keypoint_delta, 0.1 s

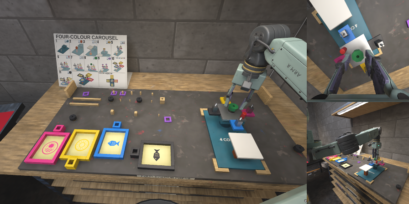R 319 397 423, 0 100 0, -84 0 54, 41. Base. Camera 554, 0 68 73, 100 0 0

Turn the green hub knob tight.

R500510499505500509495500490
